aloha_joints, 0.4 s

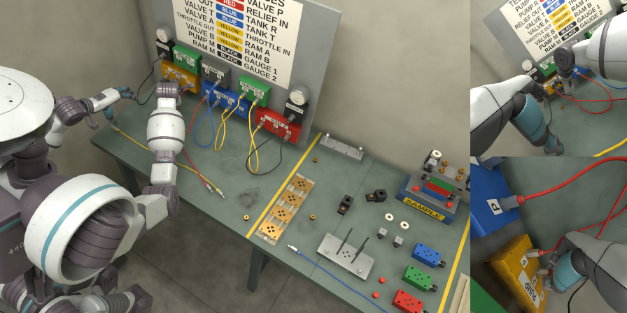R joints 53 -12 -32 75 14 -64 173, 841 275 896, 73 67 -14, -11 -8 -99, 2, tips 21 42 153, 24 73 155, 9 55 82. L joints 7 34 4 140 14 -63 26, 560 299 958, 42 -1 -91, -91 0 -42, 107, tips 22 4 154, 33 -123 155, 9 -125 155. Torso joints 500. Base. Camera -68 -651 2067, 50 32 -80, 56 -83 2
[0.125, 0.591, 0.067, 2.444, 0.243, -1.101, 0.450, 0.90, 0.022, 0.004, 0.154, 0.033, -0.123, 0.155, 0.009, -0.125, 0.155, 0.920, -0.207, -0.558, 1.317, 0.252, -1.117, 3.023, 0.01, 0.021, 0.042, 0.153, 0.024, 0.073, 0.155, 0.009, 0.055, 0.082, 0.500, 0.000, 0.000, 0.000]

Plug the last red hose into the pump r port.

[0.124, 0.582, 0.069, 2.443, 0.237, -1.100, 0.455, 0.65, 0.022, -0.012, 0.154, 0.033, -0.107, 0.155, 0.009, -0.107, 0.155, 0.912, -0.202, -0.559, 1.332, 0.250, -1.121, 3.022, 0.15, 0.022, 0.032, 0.153, 0.022, 0.087, 0.154, 0.009, 0.055, 0.094, 0.500, 0.000, 0.000, 0.000]
